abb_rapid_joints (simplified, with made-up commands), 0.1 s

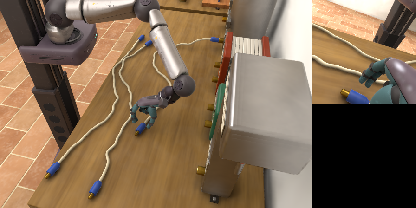R joints -3 86 -63 67 37 94 153, 422 -290 50, -19 -27 -94, -93 36 9, 44, tips 15 17 124, 23 76 126, 7 76 125, -10 40 66, -21 39 59. Torso joints 865. Base. Camera 544 -916 803, -7 70 -71, 99 10 0
MoveAbsJ [-2.9,85.8,-63.2,66.9,36.6,93.5,153.4], v10, fine, tool0;
g_MoveTo 44.2;
Set_thumb [14.6,17.1,123.9];
Set_index [23.5,76.3,125.5];
Set_middle [6.6,76.3,125.4];
Set_ring [-9.8,40.4,65.9];
Set_little [-21.2,39.3,59.3];
Set_torso [865.2];
Set_base [0.0,0.0,0.0];

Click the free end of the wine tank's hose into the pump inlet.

MoveAbsJ [-2.5,86.4,-62.7,66.8,37.4,93.7,154.6], v30, fine, tool0;
g_MoveTo 36.4;
Set_thumb [15.6,23.1,123.9];
Set_index [23.5,73.3,125.5];
Set_middle [6.6,73.3,124.4];
Set_ring [-9.9,41.2,65.2];
Set_little [-20.9,39.3,59.4];
Set_base [0.0,-0.1,0.0];
